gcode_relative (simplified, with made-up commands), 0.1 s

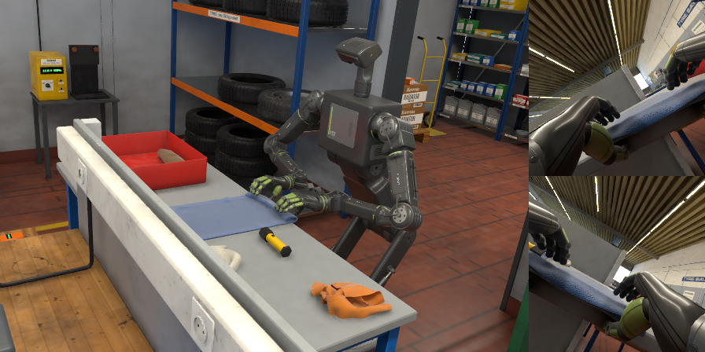R 398 -78 863, 79 18 -58, 59 -1 80, 51, tips 15 14 125, 21 80 125, 4 82 125, -13 82 122, -27 84 109. L 396 71 864, 78 -19 -59, -60 0 -80, 52, tips 15 -15 125, 21 -81 126, 4 -83 125, -13 -82 122, -27 -83 109. Base. Camera 1439 1481 1670, -52 -78 -36, -84 53 8

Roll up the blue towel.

T1 G91 G1 X-0.9 Y-0.1 Z-0.3 A0.0 B0.0 C0.0 S38.5
T1 M100 (thumb) -0.9 -7.8 2.0
T1 M100 (index) 0.0 4.5 1.0
T1 M100 (middle) 0.0 1.8 0.8
T1 M100 (ring) 0.0 -2.6 0.0
T1 M100 (little) 0.0 -3.1 0.0
T2 G91 G1 X-1.1 Y-0.4 Z-0.1 A0.0 B0.0 C0.0 S44.0
T2 M100 (thumb) 0.0 -2.2 -0.9
T2 M100 (index) 0.0 2.4 -1.0
T2 M100 (middle) 0.0 1.6 -1.0
T2 M100 (ring) 0.0 2.6 0.0
T2 M100 (little) -0.4 2.8 0.4
